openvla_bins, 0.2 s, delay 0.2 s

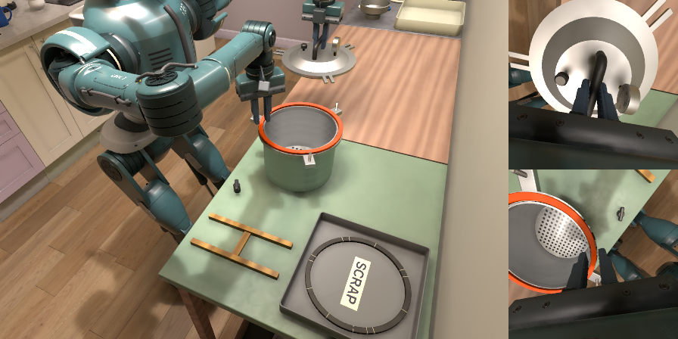R 19 -133 859, 5 72 69, -95 26 -20, 18. L 202 -387 1034, 4 71 70, 90 27 -33, 14. Base. Camera 1486, -5 -71 -70

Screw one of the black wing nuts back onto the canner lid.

128 128 128 128 128 128 42 128 128 128 128 128 128 0 128 128 128
